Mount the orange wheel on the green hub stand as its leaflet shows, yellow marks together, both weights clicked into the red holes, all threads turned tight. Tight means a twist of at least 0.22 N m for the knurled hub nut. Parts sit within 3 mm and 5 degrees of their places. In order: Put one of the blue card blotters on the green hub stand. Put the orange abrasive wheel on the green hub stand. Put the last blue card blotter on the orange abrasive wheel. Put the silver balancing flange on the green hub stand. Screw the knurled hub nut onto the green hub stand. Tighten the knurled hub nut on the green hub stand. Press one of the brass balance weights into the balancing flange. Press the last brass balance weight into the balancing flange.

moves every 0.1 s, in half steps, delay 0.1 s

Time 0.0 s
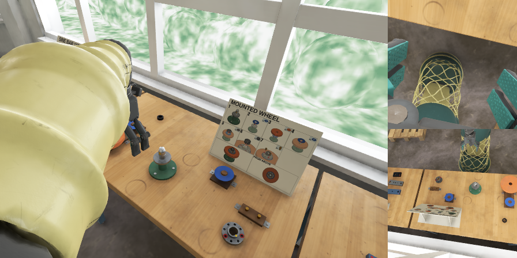C538 R459601361500600500577500436112e482524245

hold
B502500505
B509500518
R498502503 B517501534
B524501549
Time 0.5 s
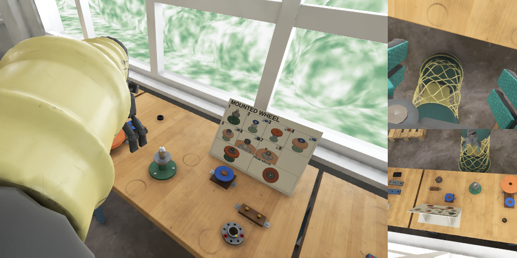C538 R456601366500600501579500439112e482524249

R497504508 B529502559
B531502564
B532502563
R498498499 B530502559
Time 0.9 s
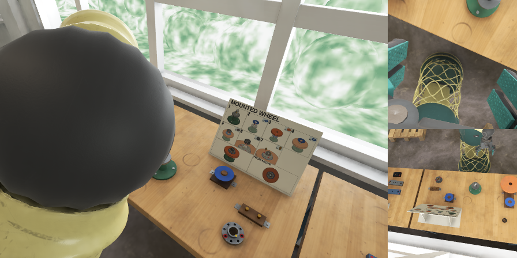C538 R437602391500600500589500454112e484524279

B524501548
B517501534
R500496493 B510500519
R502498497
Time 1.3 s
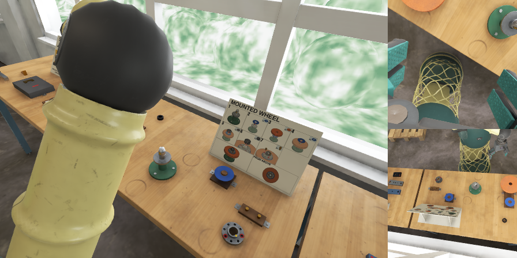C538 R421601407500600500594500466112e482524304

R504498498
R502498497
hold
hold
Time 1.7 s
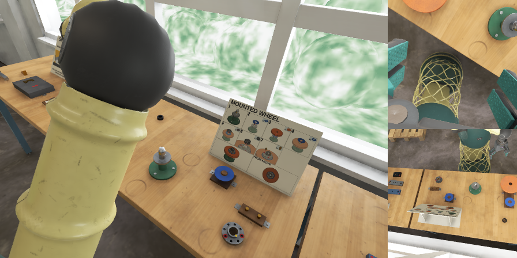C538 R422601407500600500594500466112e482524306

hold
R500506519500500500492
R501518540
R503538563500498500500
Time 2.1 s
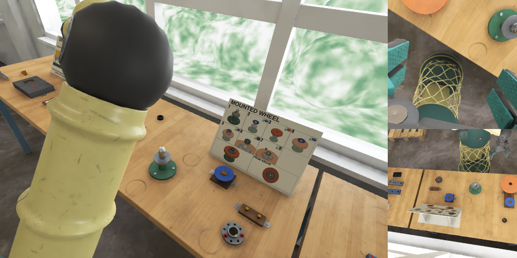C538 R422602410500600500594500466106e482524307

R504556576e488536568
R506566581500498500500e487544577
R505572586e486546579
R504574585503496499500e483548577
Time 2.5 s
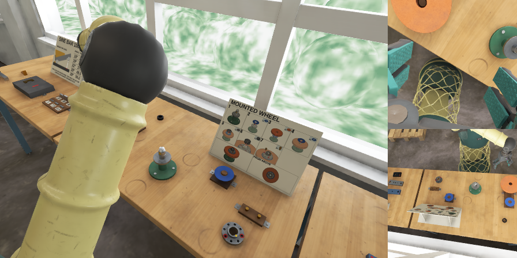C538 R423614426500600499595500468104e479531321

R503574582e483552572
R503574582503496499500e480558573
R505574583e480560573
R505578583502498501500
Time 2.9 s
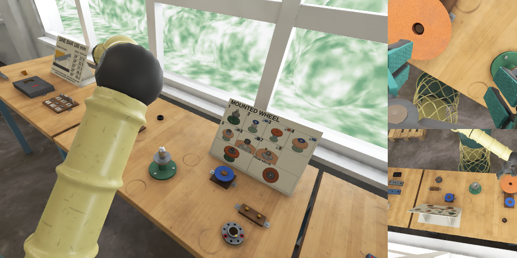C538 R423630444500600499596500470104e475543338

R505576583502496501500
R506576581
R504576580503498499500
R503576582503496499500e472584563
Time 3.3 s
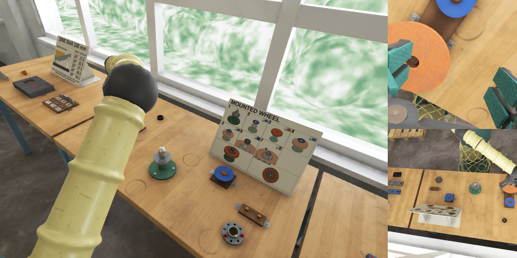C538 R425647462500600499596500472104e470558353

R504576580e472588560
R505574579503498499500e467590557
R505566571e466586550
R502552553
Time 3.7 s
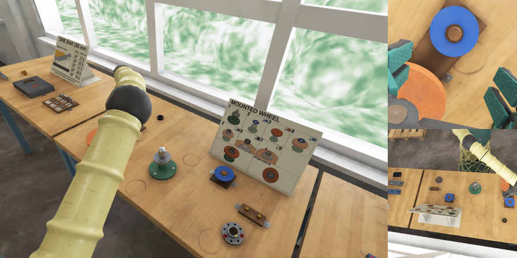C538 R426663480500600499597500474104e463577367

R499534535
R501514517
hold
hold
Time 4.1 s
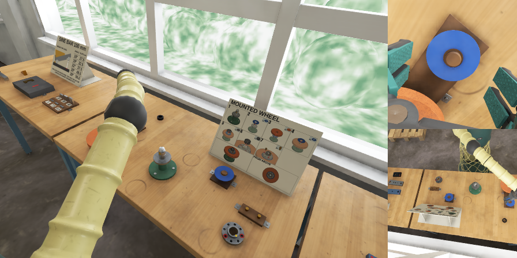C538 R426670486500600500597500474104e457589373

hold
R501520503
R501544503500498500500
R501554503
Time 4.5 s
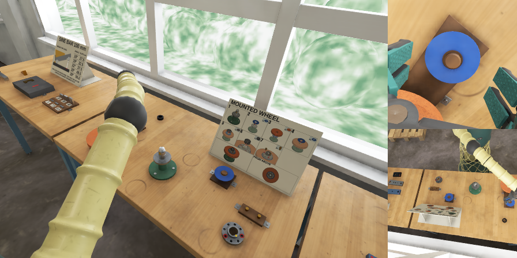C538 R426672486500600500597500475104e458589373

R501546503
R500526500
hold
hold
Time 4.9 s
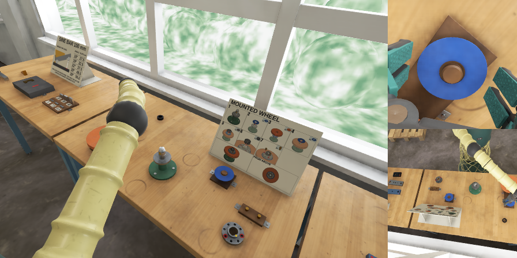C538 R426681487500600500597500475104e457594375

hold
hold
R498500499500500500479
hold
hold
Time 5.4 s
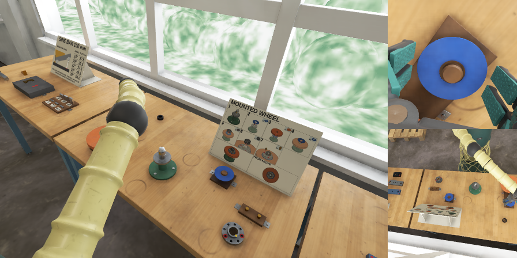C538 R426681487500600500597500475090e457594375

R500500500
R501488498500502500500
R504466493500502500497
R514448481500506500500
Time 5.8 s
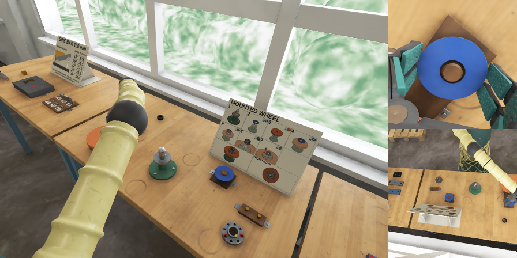C538 R426679487500600500597500475085e457593374

R527444460500510500500e543440468
R540444440500514500500
R549448429500516500500
R552452421499520502500
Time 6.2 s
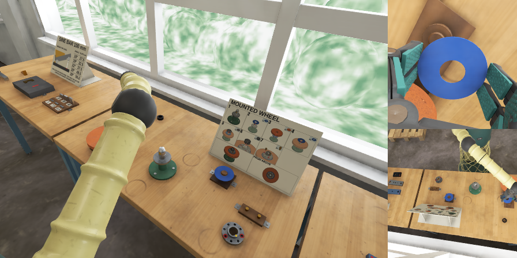C538 R433667477500600501594500466085e466580368

R551456419497522501500e561426437
R556458417497524501500e559430433
R558462416497526501500e553432430
R556464415498526499500e548436426
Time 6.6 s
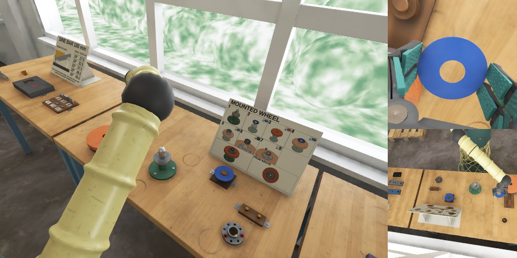C538 R445658459500600501587501451085e479563353

R556468415498526499500
R558470416497526501500
R560472412497526501500
R560476412497524501500e542454422
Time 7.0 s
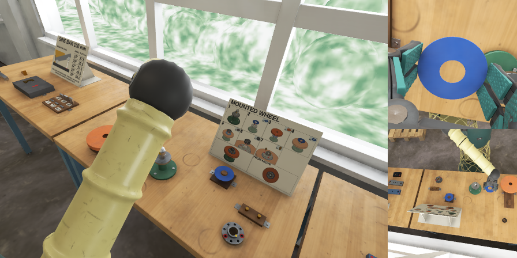C538 R457651441500600501576501435085e489549337

R558480411497524501500e543462421
R559490414498520499500e539466423
R556500417498516499500e535472430
R544510433498514499500e527484449
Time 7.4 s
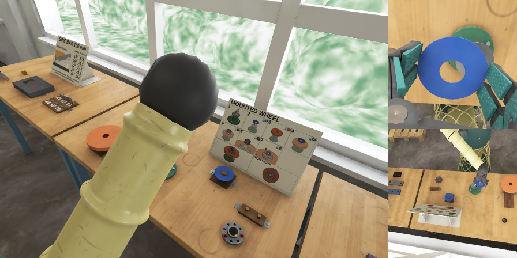C538 R470648422500600501565501424085e498540319

R525522459
R512524481497504501500
hold
hold
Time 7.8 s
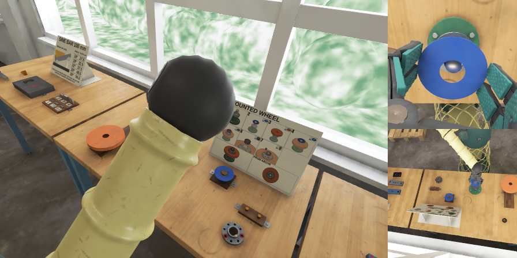C538 R475652414499600500560501420085e502538312

hold
R500500500
hold
hold
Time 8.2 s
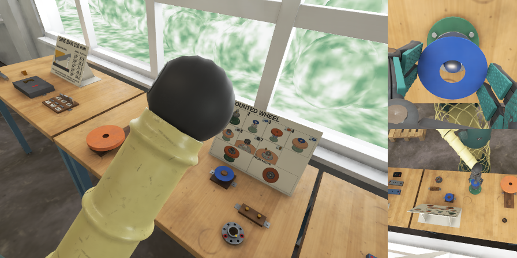C538 R475652414500600500560500420085e502538312

R499500502
hold
hold
hold
R501500498
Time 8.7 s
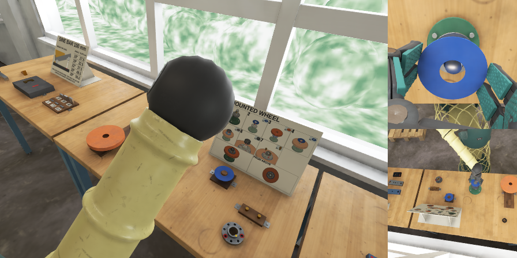C538 R475652414500600500560500420085e502538312

R503504499
R502512501
R500520500
R500524500
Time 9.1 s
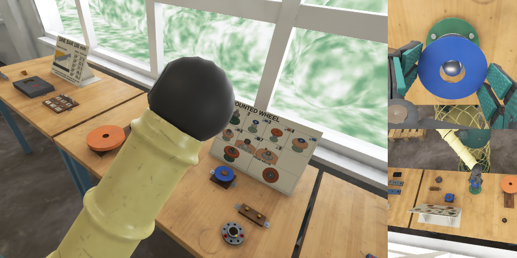C538 R475654414500600500560500420085e502539313

R500526500
R498528499
R498532499
R498536499e504512517
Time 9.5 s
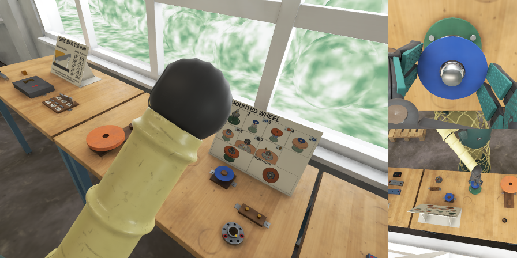C538 R475660414500600500560500420085e502540315

R500538500e505514518
R500536500e502512515
R498528499e499510513
R498516499e499506509
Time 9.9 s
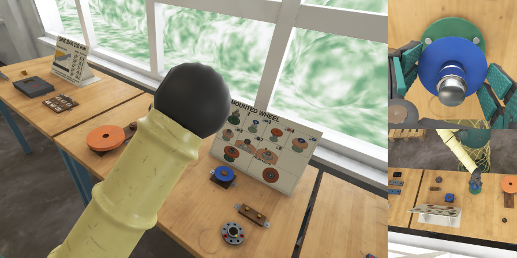C538 R475668414500600500560500420085e503543319

Re499502502
R500502500
hold
R500502500500500500512
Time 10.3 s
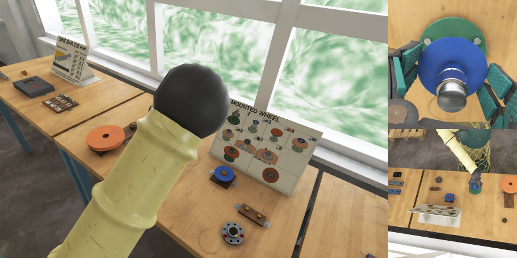C538 R475669414500600500560500420085e502543320

hold
hold
hold
R498494499
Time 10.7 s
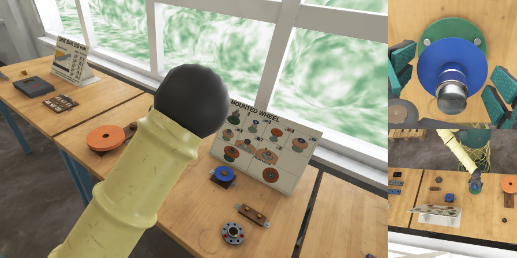C538 R475670414500600500560500420097e502544320

R497474501505500503500
R497448501511500509500e531490454
R493422500522500521500e563496422
R485408502534502533500e586506396
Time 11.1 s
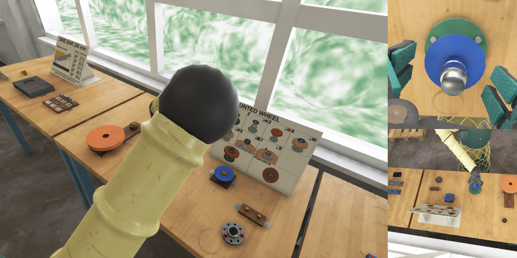C538 R475662414495600506560508420097e505542315

R473406502542504538500e591518389
R457414501544506539500
R438430501544508539500
R425450500543512541500
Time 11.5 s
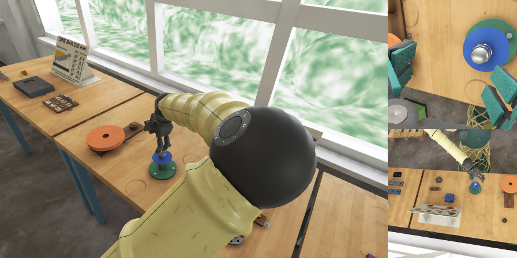C538 R468643415470588536550547427097e522544293

R415474501544516539500
R410494500543520536500
R414508498539520532500
R422516496532520527500
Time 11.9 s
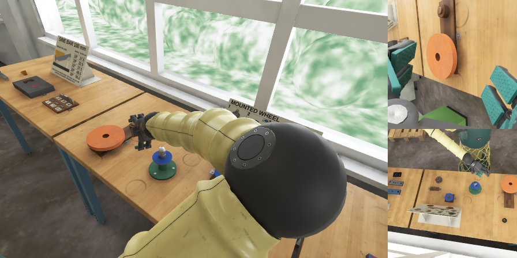C538 R450638415456562565524578442097e525544286

R429520496530520524500
R432528500531524519500e417468583
R430536499533528516500e435502603
R430542499531530510500e432520623
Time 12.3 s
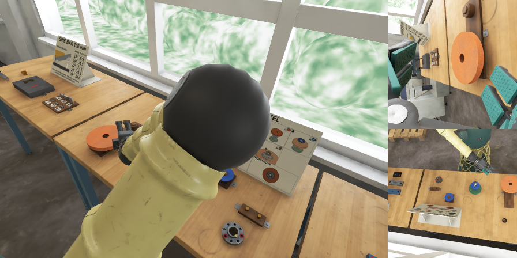C538 R434643415460538584502592460097e509535298

R428548498532532506500
R424550497531530500500
R419554497528528496500
R425556495528526494500
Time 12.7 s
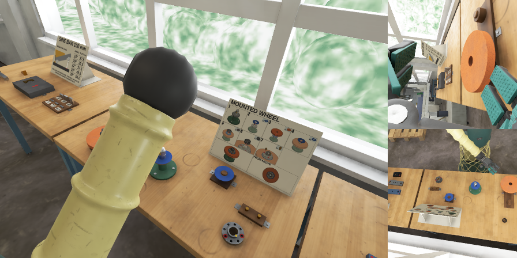C538 R419653414479516596493598482097e490540326

R428560495524524492500e372580632
R434554496518518490500
R449538494511512490500
R470524495507506493500
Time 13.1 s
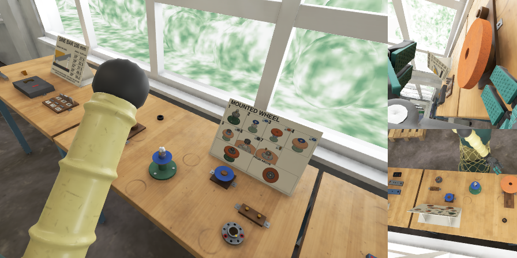C538 R404664414494502600498600498097e465555352

R489512498
hold
hold
hold
R500512504500500500460
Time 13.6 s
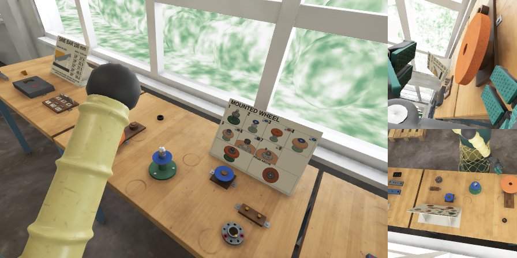C538 R402667413496500600500600500097e459560357

R499526509500500500460
R499536516500500500460
R498540522500500500460
R498536529500500500477
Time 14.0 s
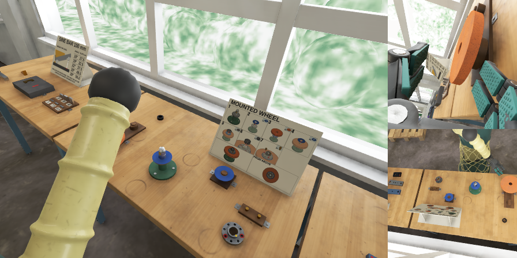C538 R402671415496500600500600500060e458564361

R499528539e489526517
R500516542e492514509
R498506541e498506503
R498500541e502504501
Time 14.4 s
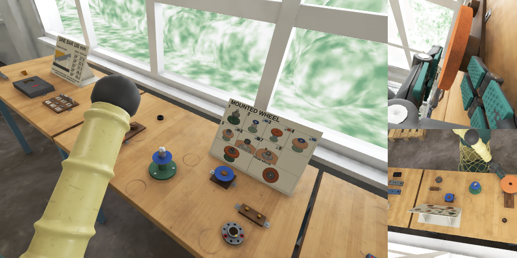C538 R402678423496500600500600500038e456570364

R498500541e499502502
R498500541
R497500536
R499498521
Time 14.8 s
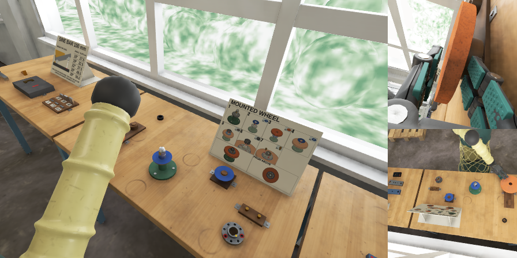C538 R401678433496500600500600500038e456571365

hold
hold
hold
hold
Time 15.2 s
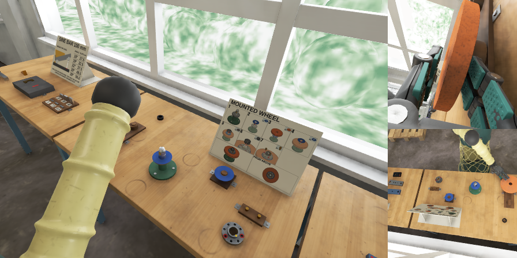C538 R401678435496500600500600500038e456571365

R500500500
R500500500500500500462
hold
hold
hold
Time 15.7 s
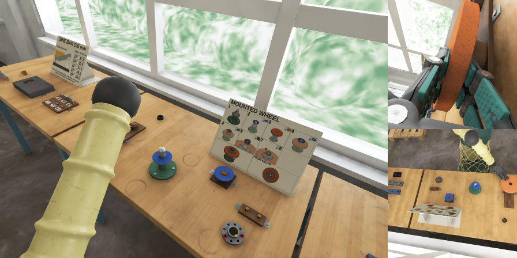C538 R401678435496500600500600500020e457571365

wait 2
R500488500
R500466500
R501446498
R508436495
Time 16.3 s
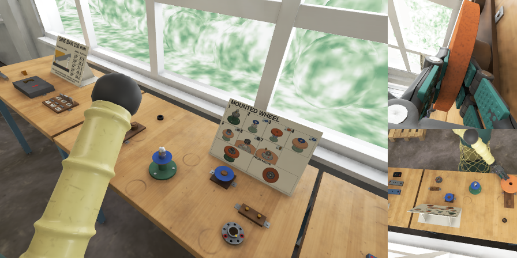C538 R401674435496503600500600497020e458568363

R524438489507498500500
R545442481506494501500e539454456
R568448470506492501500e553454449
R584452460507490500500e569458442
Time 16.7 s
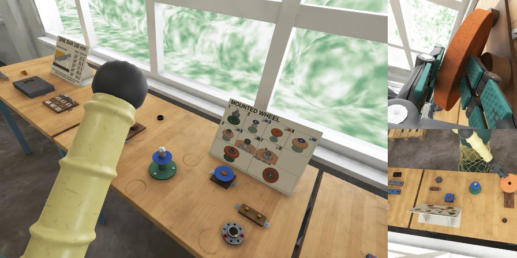C538 R408662432493502600500600498033e464557354

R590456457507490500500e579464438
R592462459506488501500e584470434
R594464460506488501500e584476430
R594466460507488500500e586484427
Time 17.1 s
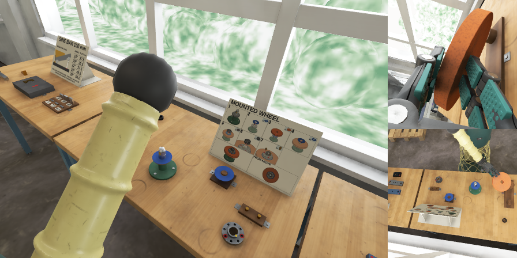C538 R427654423483502598499600498032e481547339

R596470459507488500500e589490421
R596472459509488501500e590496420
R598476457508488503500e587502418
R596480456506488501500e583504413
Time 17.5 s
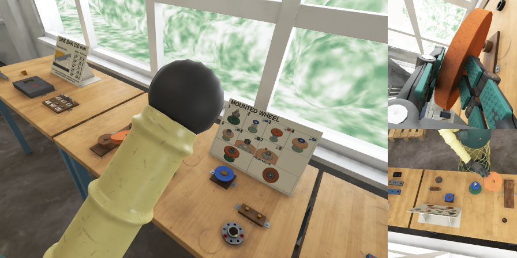C538 R448649414472500596500600499032e500543321

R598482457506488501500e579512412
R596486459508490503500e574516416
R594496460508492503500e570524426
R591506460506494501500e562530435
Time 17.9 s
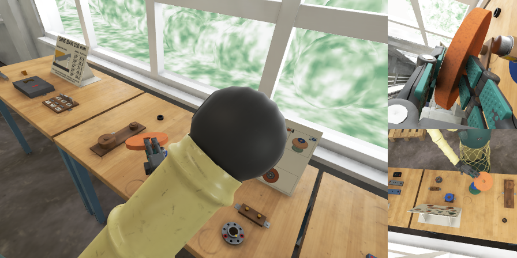C538 R469647405462500593499600500031e516542300

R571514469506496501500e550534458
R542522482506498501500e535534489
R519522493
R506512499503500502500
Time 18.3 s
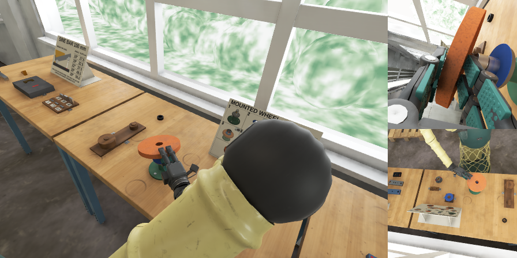C538 R482651399459499591499600501026e526547291

R499498497
hold
hold
hold
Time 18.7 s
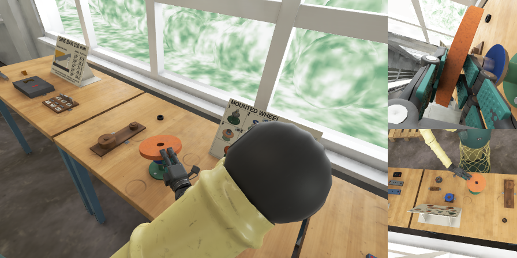C538 R483652399459499591500600501025e527548291

R498488496
R500484493
R502482489508500503500
R503488488510500504500
